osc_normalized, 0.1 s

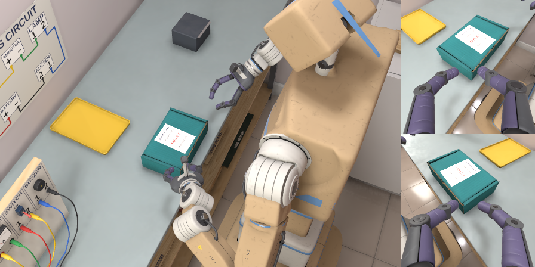R 335 -128 141, 50 64 -58, 79 -61 0, 30, tips 0 -24 146, 0 23 146. L 323 156 141, 54 -60 -59, -74 -67 0, 30, tips 0 23 146, 0 -23 147. Base. Camera -65 800 1383, 25 -52 -82, -90 -44 0

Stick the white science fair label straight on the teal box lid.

done
